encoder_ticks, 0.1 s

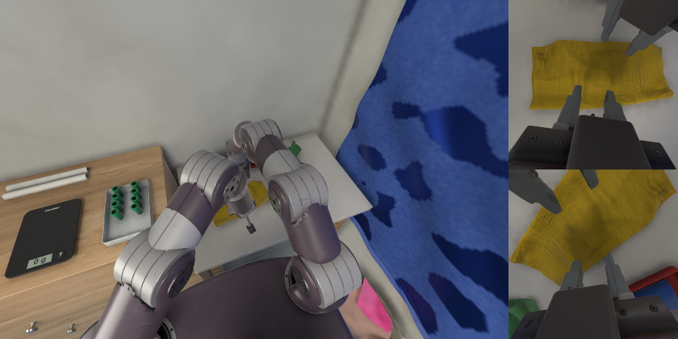R joints -5 54 26 64 2 40 -152, 526 -146 56, -7 2 -100, 41 91 -1, 37. L joints -49 58 5 104 67 -22 -25, 425 -110 61, 49 -4 -87, -7 -100 0, 37. Torso joints 740. Base. Head -20 52. Camera 14 -27 832, 58 -21 -79, -34 -94 0
1994,2659,2339,2775,2068,2507,316,37,1493,2704,2108,3233,2810,1799,1768,37,740,0,0,2048,1820,2640

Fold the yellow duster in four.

1976,2662,2345,2777,2063,2499,258,37,1469,2734,2086,3210,2894,1780,1730,37,740,0,0,2048,1820,2640
